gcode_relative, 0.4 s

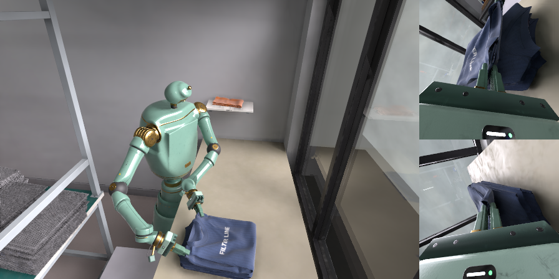R 539 -494 905, 81 38 -44, -40 -18 -90, 7. L 454 -266 897, 81 -52 -28, -43 -19 -88, 8. Base. Camera 1044 -1052 1877, -50 73 -47, 82 57 1

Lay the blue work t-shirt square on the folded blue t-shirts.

T1 G91 G1 X-4.8 Y-2.1 Z-9.0 A0.2 B-0.4 C0.0 S6.3
T2 G91 G1 X-4.4 Y-2.4 Z-8.9 A0.0 B0.0 C0.0 S7.2
